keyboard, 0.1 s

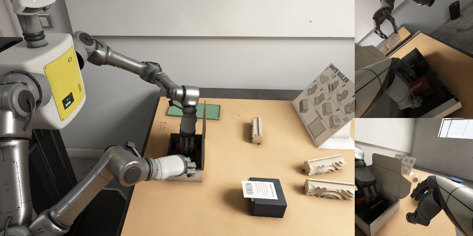R -9 633 610, 19 85 49, 96 -27 11, 43, tips 14 22 134, 25 80 136, 7 80 135, -11 81 131. L 20 746 869, 0 100 0, 7 0 100, 51, tips 13 -17 134, 25 -84 136, 7 -84 135, -11 -85 132. Base. Camera 805, -1 56 83, 100 2 0

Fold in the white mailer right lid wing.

L> r16 s1 q1
